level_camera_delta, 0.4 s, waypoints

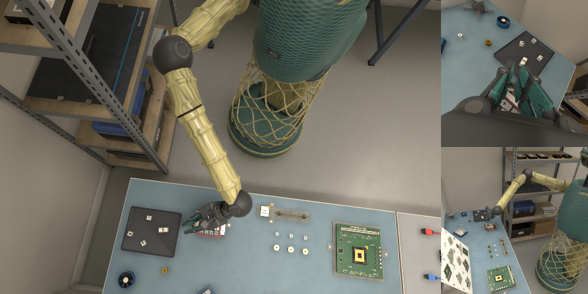R -105 999 47, -71 65 -27, -35 1 94, 14. Base. Camera 1109, 0 94 33, 100 0 0

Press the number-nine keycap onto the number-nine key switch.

R546520501501552501486 B500500500
